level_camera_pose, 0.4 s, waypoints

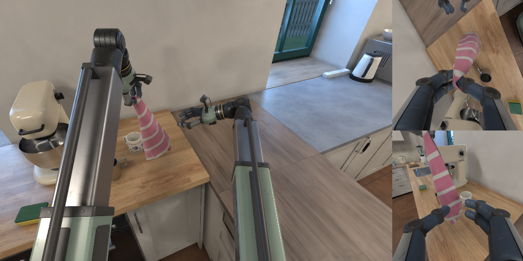R -56 487 666, -92 35 15, 17 1 99, 27, tips 0 -23 145, 12 21 146, -12 21 146. L -218 367 625, -2 91 41, -16 41 -90, 0, tips 0 4 143, 12 -6 145, -12 -7 145. Camera 745, 0 63 78, 100 0 0
R486622417408535515517501599027t500500500i500500500m500500500 L445592406498591541484541410000t500500500i500500500m500500500

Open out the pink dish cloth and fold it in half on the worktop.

R486626411407533513514501599027 L444589408497589545441534427000t500494497i500505498m500507497
